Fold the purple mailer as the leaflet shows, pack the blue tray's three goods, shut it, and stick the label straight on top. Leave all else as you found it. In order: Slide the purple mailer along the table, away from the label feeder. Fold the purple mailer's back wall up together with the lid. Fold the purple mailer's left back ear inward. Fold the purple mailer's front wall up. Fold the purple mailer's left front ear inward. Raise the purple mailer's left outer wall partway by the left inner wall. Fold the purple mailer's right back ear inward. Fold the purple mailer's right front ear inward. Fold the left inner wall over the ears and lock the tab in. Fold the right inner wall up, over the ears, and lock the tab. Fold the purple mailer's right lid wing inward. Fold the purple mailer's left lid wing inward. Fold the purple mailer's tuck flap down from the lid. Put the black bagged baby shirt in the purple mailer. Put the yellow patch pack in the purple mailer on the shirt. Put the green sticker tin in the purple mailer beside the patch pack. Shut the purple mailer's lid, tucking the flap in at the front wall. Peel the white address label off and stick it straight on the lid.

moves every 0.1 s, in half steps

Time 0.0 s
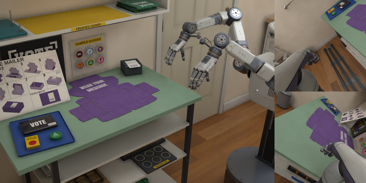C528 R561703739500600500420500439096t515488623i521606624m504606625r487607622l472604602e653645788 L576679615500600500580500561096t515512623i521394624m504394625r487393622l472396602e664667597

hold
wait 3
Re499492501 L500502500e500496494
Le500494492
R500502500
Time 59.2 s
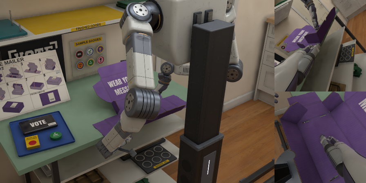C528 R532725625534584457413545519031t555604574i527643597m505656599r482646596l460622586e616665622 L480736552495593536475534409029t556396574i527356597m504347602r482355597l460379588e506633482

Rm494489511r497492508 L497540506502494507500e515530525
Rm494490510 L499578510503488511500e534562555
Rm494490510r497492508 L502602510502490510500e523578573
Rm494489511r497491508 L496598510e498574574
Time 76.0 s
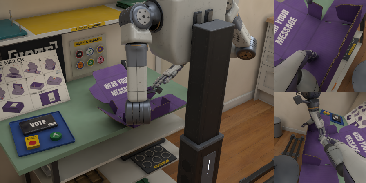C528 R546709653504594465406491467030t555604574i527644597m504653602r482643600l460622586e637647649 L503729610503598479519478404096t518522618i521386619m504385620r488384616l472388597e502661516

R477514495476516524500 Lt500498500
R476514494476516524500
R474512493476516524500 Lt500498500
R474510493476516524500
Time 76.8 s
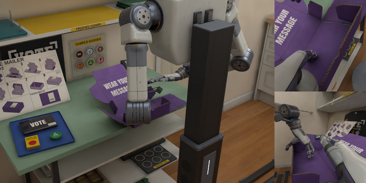C528 R535712649466573440411455496030t555604574i527644597m504653602r482642601l460622586e629657635 L503729610503598479519478404096t519520618i521386619m504385620r488384616l472388597e502661516

R483504495 Lm498509504
R494502500497502503500 Lt500501500
R499500501
R500500500500500500500 Lt499500500
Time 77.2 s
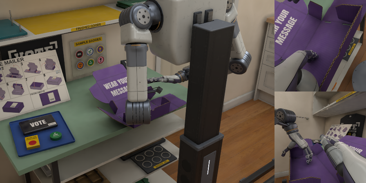C528 R532713648458565437414449504030t555604574i527644597m504653602r482642601l460622586e626659633 L503729610503598479519479404096t519522618i521386619m504385620r488384616l472388597e502661516

R496502502
R468514517494504500500
R434528537490508499500 Lt499500500
R421544544489508500500 Lm499510503
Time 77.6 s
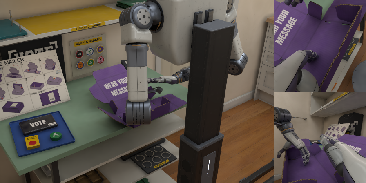C528 R528714650457564436415449507030t555604574i527644597m504653602r482642601l460622586e619662635 L503729610502598479519479404096t518521618i521386619m504384620r488384616l472388597e502661516

R435552535492506500500
R469544510
R502528486499502499500
R523510469
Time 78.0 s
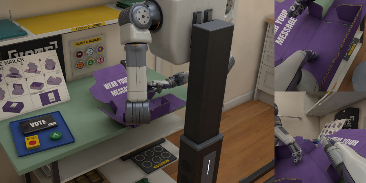C528 R519723655454560434415449513030t555604574i527644597m504653602r482642601l460622586e608665638 L503729610503598479519479404096t518521618i521386619m504385620r488384616l472388597e502661516

R528500463r500502497
R530500462r500502497l500500499
R528502461r500503496
R527510459504500501500
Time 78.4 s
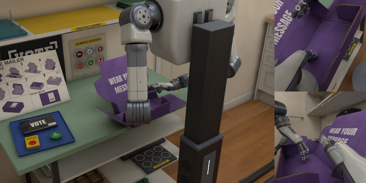C528 R524723648454561435415449513030t555604574i527644597m504653602r483642601l460623584e615664632 L503729610503598479519478404096t518521618i521386619m504385620r488384616l472388597e502661516

R527520462513500504500l499501500
R524530465523500508500r499503496l499501499
R520538472530500509500l499499501
R512538484529500507500 Lm498510504
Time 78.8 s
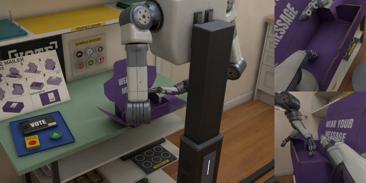C528 R529727641450567446418443504030t555604574i527644597m504653602r483642601l462625583e618664624 L503729610503598479519478404096t518521618i521386619m504384620r488384616l472388597e502661516

R506532500524500506500l498497503
R502528507521500506500r500503497l497498502
R500528508520500505500l497497503
R502524507511500502500r500503496l496498502
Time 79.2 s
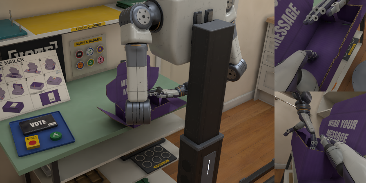C528 R529731643445573459422437492030t555604574i527644597m504653602r482644599l461624584e617664622 L503729610503598479519479404096t518521618i521386619m504384620r488384616l472388597e502661516

Rt499500500r500502497l497497503
Rr500501499l497498501 Lt498500500
Rr500499500l497497502
Rt501500500r500499501l497497502 Lt498500500
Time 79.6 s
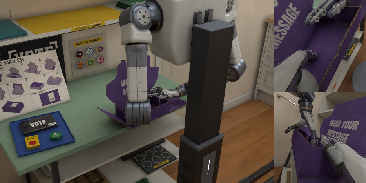C528 R529732643445574462423437489030t554604574i527644597m504653602r482646596l461624584e617664622 L503729610503598479519479404096t517521618i521386619m504384620r488384616l472388597e502661516

R503512500l497496502
R500510503l497497501
R499508504t500500501l497498500 Lm499511504
Rl499497501
